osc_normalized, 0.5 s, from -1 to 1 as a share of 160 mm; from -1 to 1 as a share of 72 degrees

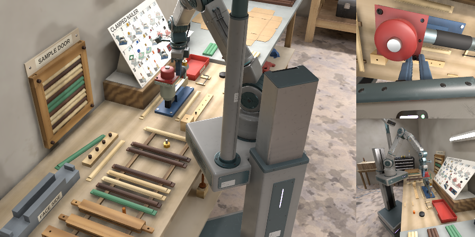R 493 140 190, 0 0 -100, 89 -45 0, 12. Base. Camera -1114 654 1179, 77 -24 -59, -31 -95 -1

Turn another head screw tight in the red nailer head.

[0.028, 0.004, 0.001, -0.001, 0.001, 0.826, 0.78, 0.000, 0.000, 0.000]
